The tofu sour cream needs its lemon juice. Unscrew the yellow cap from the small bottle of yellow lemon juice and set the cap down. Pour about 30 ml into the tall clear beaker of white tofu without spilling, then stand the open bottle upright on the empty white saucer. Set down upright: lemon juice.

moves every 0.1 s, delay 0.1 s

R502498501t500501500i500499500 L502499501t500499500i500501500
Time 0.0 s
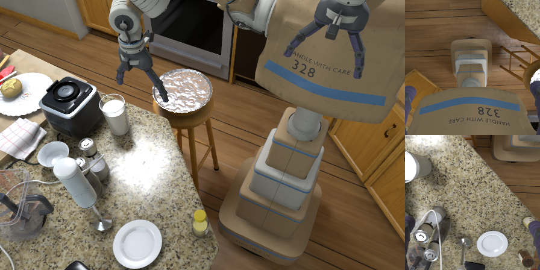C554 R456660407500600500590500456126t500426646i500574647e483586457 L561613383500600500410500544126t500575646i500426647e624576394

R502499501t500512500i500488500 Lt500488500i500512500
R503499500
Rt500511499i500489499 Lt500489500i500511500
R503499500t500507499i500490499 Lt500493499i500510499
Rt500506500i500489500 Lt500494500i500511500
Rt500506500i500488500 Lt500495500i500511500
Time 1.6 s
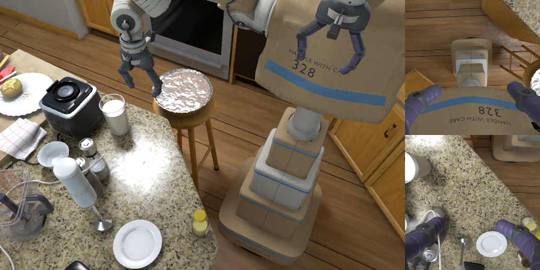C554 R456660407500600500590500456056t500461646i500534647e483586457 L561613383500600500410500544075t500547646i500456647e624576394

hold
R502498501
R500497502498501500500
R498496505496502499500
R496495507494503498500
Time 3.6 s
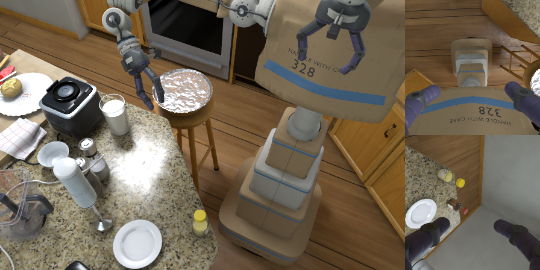C554 R466667398545554429549419469050t500466646i500533647e464634497 L561613383500600500410500544074t500546646i500455647e624576393

R554533465506492488500e491533459
R561527465507489493500e493523453
R566524467508487497500e495516446
R566520472509485501500e499506443
R563517479509485506500e501495442
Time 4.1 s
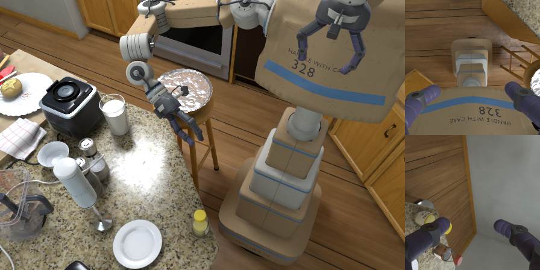C554 R496685380566551445538414466050t500466646i500533647e460651474 L561613383500600500410500544074t500546646i500455647e625576393

R558517486509485511500e504485442
R547517493509486515500e508476447
R536517497508487519500e512470450
R524516500507489522500e515467455
R511515502506491523500e517466462
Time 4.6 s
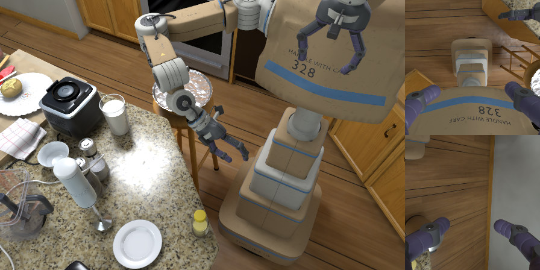C554 R523696373564572473564431467050t500466646i500533647e463642445 L562613383500600500410500544074t500546646i500455647e624576394

R499513502505493523500e520463468
R490510502504495524500e521462473
R483506501502497523500e521465479
R479502500501498522500e521468483
R477498500501499521500e521471486
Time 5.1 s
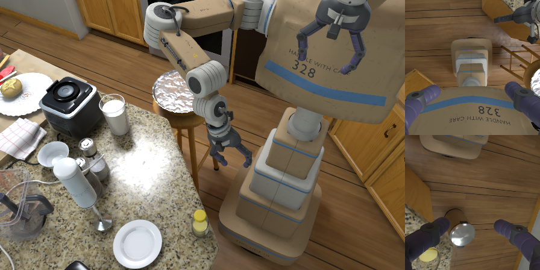C554 R520704374530594486590468472050t500466646i500533647e473623429 L562613383500600500410500544074t500546646i500455647e624576394

R477496500501499518500e519476489
R480494499500500515500e516480492
R484494499499500511500e512485495
R489495500500500508500e509490496
R495497501500500505500e506495497
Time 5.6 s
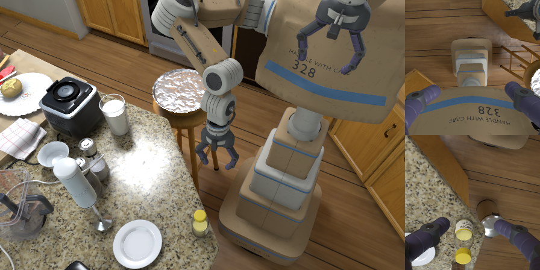C554 R507702373501599487596496473050t500466646i500533647e482610425 L562613383500600500410500544074t500546646i500455647e624576394

hold
hold
R501499500
R500499494500502500500
R499500486500505500500
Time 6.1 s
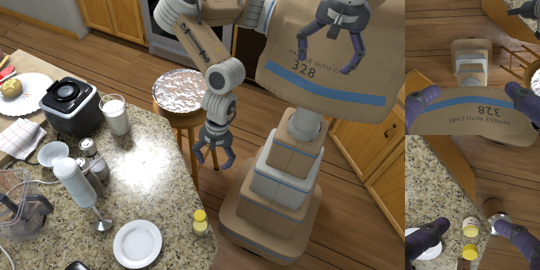C554 R505702373496599487596500473050t500466646i500533647e483609425 L561613383500600500410500544074t500546646i500455647e624576394

R496502474500509500500
R492504462500513500500
R490506455500515500500
R490508453499516501500
R491513460499514501500
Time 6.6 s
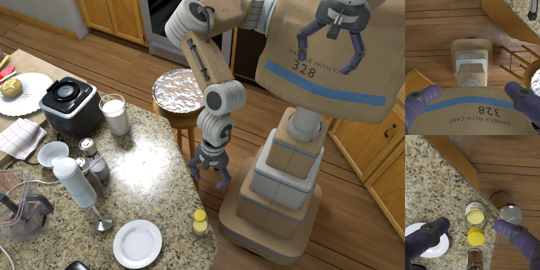C554 R501704357495599489589500455050t500466646i500533647e492614414 L562613383500600500410500544074t500546646i500455647e624576394

R493519469499510501500
R495524481498506501500
R497524491t500505500i500496500
R498520497t500507499i500489498
R500514499t500504500i500497500
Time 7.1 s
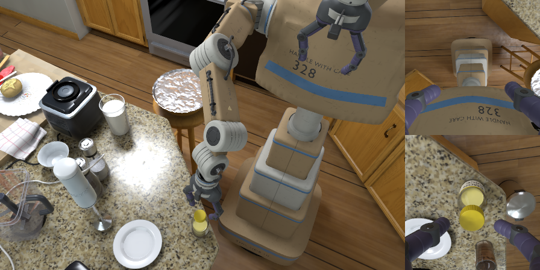C554 R497715342492599489581500441049t500467646i500532647e505628403 L562613383500600500410500544074t500546646i500455647e624576394

R501508500t500509498i500487497e505516497
R501504501t500499501i500503501
L502499501
Ri500507501
Rt500498500
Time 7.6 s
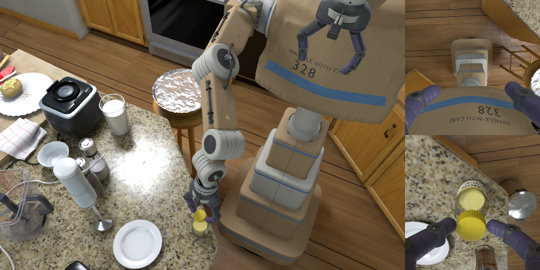C554 R497720341492599488581500442037t500472646i500526646e506634402 L562613383500600500410500544074t500546646i500455647e624576394

R501498502t500507500i500494500
Rt500504499i500495499
Rt500514496i500480494
Rt500501500i500496500
Rt500503500i500497500
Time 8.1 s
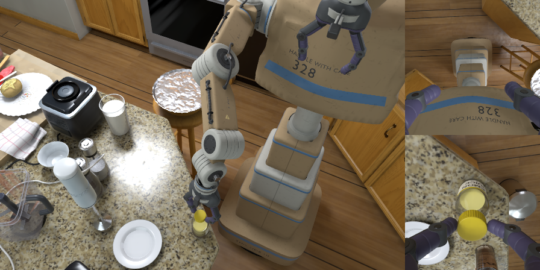C554 R497720341492599488581500442031t500476646i500523645e506634402 L562613383500600500410500544074t500546646i500455647e624576394

Rt500516495i500480493
Rt500528487i500463481
Rt500532483i500456474
Rt500531484
Rt500531484i500455473
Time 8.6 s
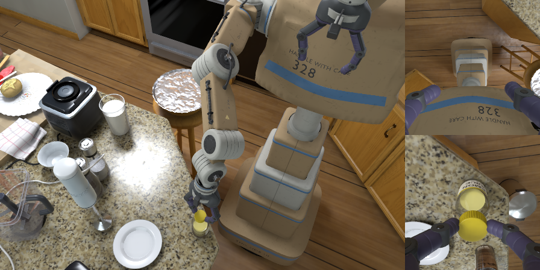C554 R497721341492599488581500442027t500479645i500522645e506634402 L562613383500600500410500544074t500546646i500455647e624576394

Rt500530485
hold
hold
hold
hold
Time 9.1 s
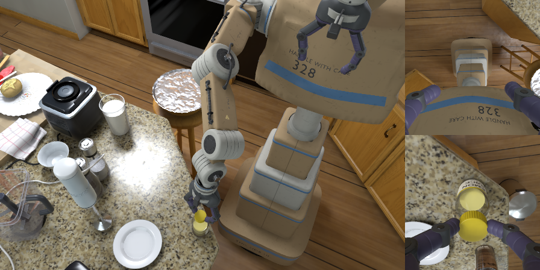C554 R497720341492599488581500442026t500479645i500522645e506634402 L562613383500600500410500544074t500546646i500455647e624576394

R501497503
hold
hold
hold
hold
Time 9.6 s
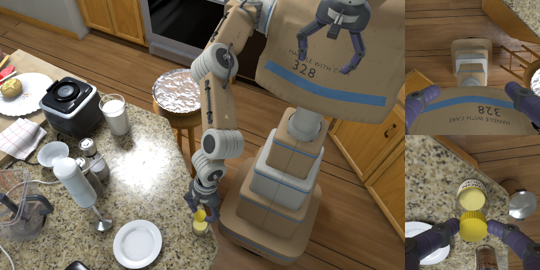C554 R497720341492599488581500442026t500479645i500522645e505634402 L562613383500600500410500544074t500546646i500455647e624576394

R502494502 L502503500502498501500
R502489503500501500500 L502509498504496503500
R503483503500502500500 L502516495506492505500
R504479504500503500500 L503523493509488506500
R505477506501506500500 L503532491512484509500
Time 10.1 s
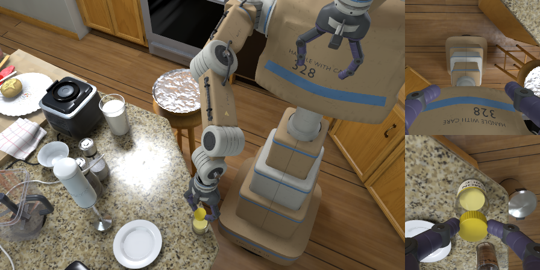C554 R497717341492599488580500440026t500479645i500522645e505631403 L561617382496600505407495537074t500545646i500455647e627574392

R506477508501509500500 L503538489515482511500
R509479510500512500500 L503543488517479512500e527499476
R511483512500515500500 L503545487518478512500e529504467
R512487514500518500500e501490502 L503545487517478512500e528511458
R513489514500519500500e503487502 L503546487517478512500e529520451
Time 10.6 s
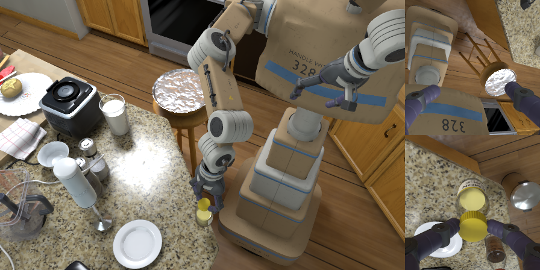C554 R500706345490599490568500426026t500479645i500522645e503624404 L561638376472592528404471499074t500545646i500455647e641573382

R513490514501519500500e505487501 L503546487517478512500e529530446
R513490514501519500500e506488501 L503547488517477512500e529541443
R512490514500519500500e505489501 L502547488517477512500e528552444
R512490515500519500500e505489502 L500547489517477512500e526563448
R512490515501519499500e506490501 L497548491517477512500e523573454
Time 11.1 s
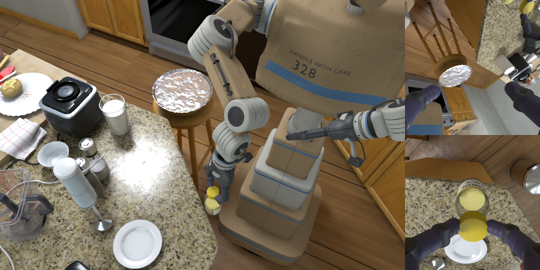C554 R507702352487599494538500407026t500479645i500522645e504617406 L561664369440571537423461451074t500545646i500455647e657591354

R511490514501519499500e507490501 L493547494517478512500e518580463
R511490514500519500500e508488502 L487548496517478512500e509583473
R511490515500519500500e507490501 L482547498517477512500e499579484
R511490515500519500500e507491501 L478548501518477513500e490580492
R510491513500517500500e507492501 L475546502517477512500
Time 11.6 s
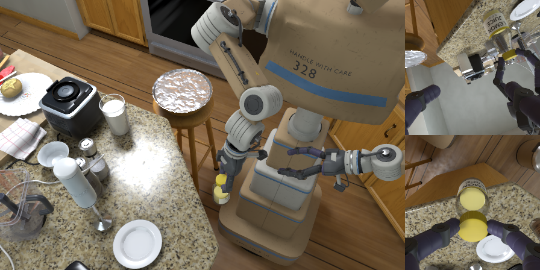C554 R513697359486599499503500400026t500479645i500522645e506610408 L555689365414544526459471414074t500545646i500455647e664631337

R508492512501515499500e505495500 L472546503517478512500
R506493510500512499500 L471542503515480511500
R504495507500508500500 L470536502512483509500
R503496505500505500500 L468529502509486507500
R502497503 L467521501506491505500
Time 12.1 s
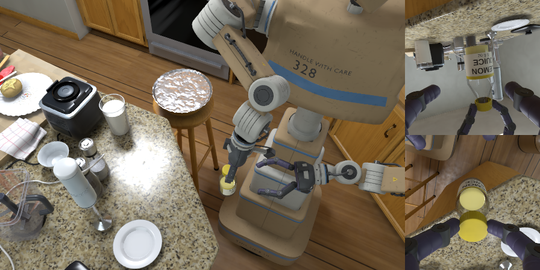C554 R517694363486599503478500402026t500479645i500522645e507607409 L540712365402522502497494400074t500545646i500455647e653669343

R501498503501501500500 L466513500503494503500t500495500i500505500
L468507499
L473504500i500505500
L480502500t500497500i500505500
L486501500t500490499i500515498
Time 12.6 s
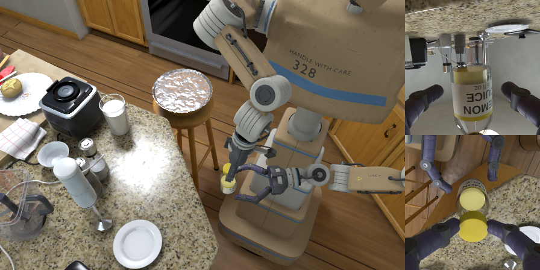C554 R517694364486599504475500403026t500479645i500522645e507607409 L523719365402517494506500400065t500541646i500459647e638680352

L492500500t500496499i500506499
L496499501t500496500i500504500
hold
Rt500530486i500454472 Lt500486498i500520496
Lt500473492i500538486
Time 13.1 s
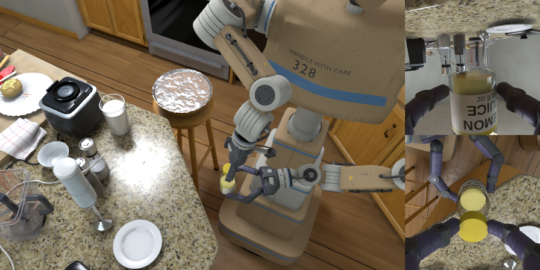C554 R517694364486599504475500403026t500479645i500522645e507607409 L519720364402517494506500400052t500535646i500466646e635681354

Lt500466486i500549476
Li500547477
Lt500466486i500549476
hold
hold
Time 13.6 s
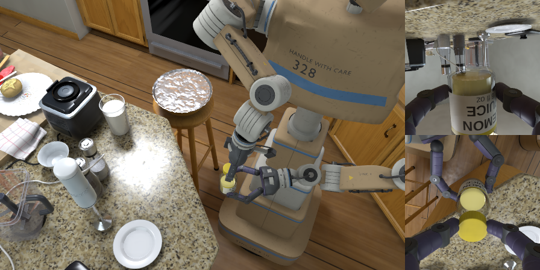C554 R517694364486599504475500403026t500479645i500521645e507607409 L519720364402518494506500400046t500531645i500468646e635681354

hold
hold
R500500501 L499498502
hold
hold
hold
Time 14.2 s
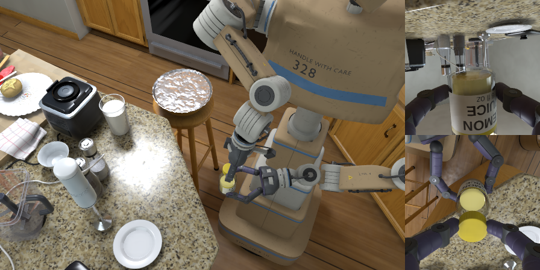C554 R517694364486599504475500403026t500478645i500521645e507607409 L518720364402518494506500400046t500531645i500468646e634681354

R501499501499500496500
R500499502498500492500
R499499502497500491500
R499499502497498491500
R500499502499492495500
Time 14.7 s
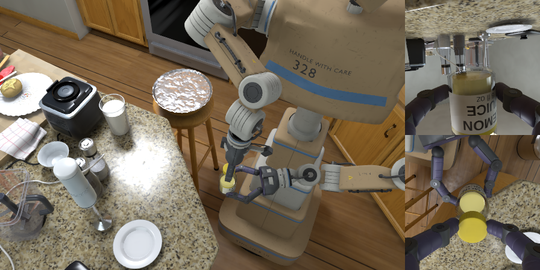C554 R517694364495600501475500403026t500478645i500521645e501608412 L518720364402518494506500400046t500531645i500468646e634681354

R501499501500485498500
R502499501500476500500
R502499502500469500500
R501498502500460500500e506493501
R501498502500451500500 Lt500468487i500551474
